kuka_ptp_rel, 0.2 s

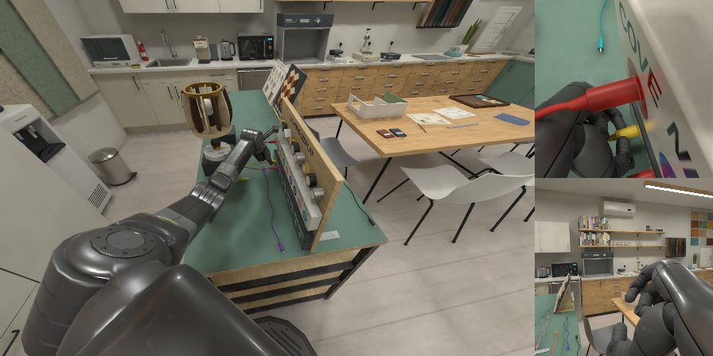R joints 23 46 37 117 98 -75 22, 383 -329 454, 38 79 -49, 78 1 62, 15, tips 17 25 107, 17 68 108, 6 43 75, -10 40 66, -22 39 60. L joints 44 29 -7 57 27 -69 50, 632 422 55, 18 -46 -87, -65 -72 24, 0, tips 15 -36 106, 18 -57 108, 7 -45 62, -10 -44 56, -22 -42 51. Torso joints 372. Base. Head 35 44. Camera 59 51 609, 59 41 -69, 57 -82 0

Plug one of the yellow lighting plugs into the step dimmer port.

R: PTP_REL {A1 0.05, A2 0.06, A3 -0.12, A4 0.36, A5 -0.13, A6 0.11, A7 0.33}
R: GRIP(15.3)
L: PTP_REL {A1 -0.20, A2 0.96, A3 0.49, A4 -0.37, A5 1.39, A6 -0.01, A7 -2.16}
SET_base({forward 0.2, left -0.3, turn_left -0.18})
